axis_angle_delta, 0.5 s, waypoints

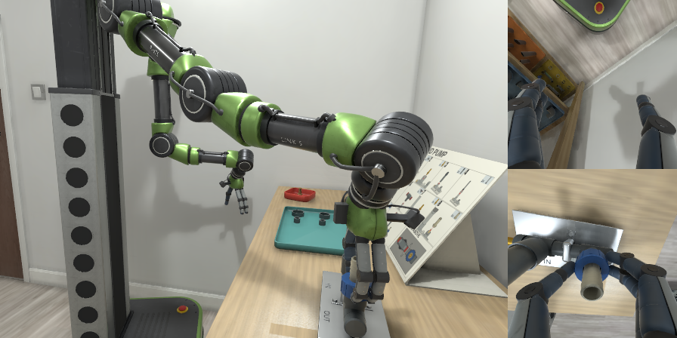R 529 -634 840, 0 -1 -100, -12 -99 1, 43, tips 0 -32 146, 12 28 146, -12 28 146. L 380 251 688, 0 0 -100, -50 87 0, 126, tips 0 75 145, 12 -74 147, -12 -74 147. Camera 306 -1046 1103, 12 98 -18, 99 -11 3

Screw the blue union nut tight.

right position: 0.0 0.1 0.1; rotation: 0.00 0.00 -1.00 55.4; gripper: 2.3; thumb: 0.0 2.5 -0.9; index: 0.0 -1.9 -0.5; middle: 0.0 -2.0 -0.5
left position: 0.0 0.0 0.0
